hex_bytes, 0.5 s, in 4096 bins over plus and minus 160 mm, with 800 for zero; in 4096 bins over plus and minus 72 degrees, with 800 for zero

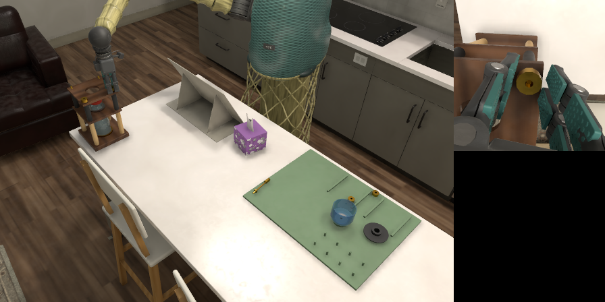R -499 961 1469, 1 100 1, 44 0 -90, 35. Base. Camera 1250, 0 67 74, 100 -1 0

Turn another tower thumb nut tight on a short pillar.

8017FE7FB8087FF1D0AFD800800800
